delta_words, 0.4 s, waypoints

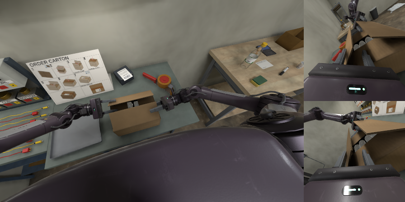R -3 573 279, -94 18 -29, -12 62 78, 48. L -219 572 299, 94 18 29, 11 63 -77, 49. Base. Head -17 60. Camera 716, 0 87 50, 100 0 0

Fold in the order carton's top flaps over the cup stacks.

R right 1 down 13 away 12 tipaway 2 cw 1 close 20 L left 1 down 14 near 12 tipnear 2 close 19 B500500500
